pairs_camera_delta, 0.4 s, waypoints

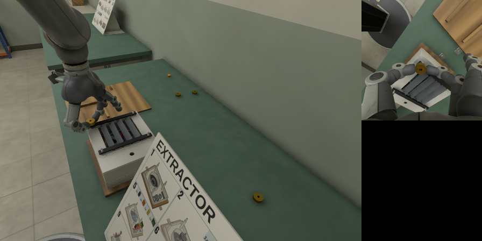R -284 8 628, -7 78 62, 33 -57 75, 22, tips 0 -26 158, 30 106 170, 0 20 160, -30 106 171. Base. Camera 511, 5 -78 -63

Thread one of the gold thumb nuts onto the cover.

position x=+0 y=+0 z=+0 rotation rx=-0.5 ry=+7.7 rz=+6.2 grip=-15 thumb thumb_x=+0 thumb_y=+3 thumb_z=-1 index index_x=+0 index_y=+0 index_z=+0 middle middle_x=+0 middle_y=-3 middle_z=-1 | base forward=+0 left=+0 turn_left=+0.0
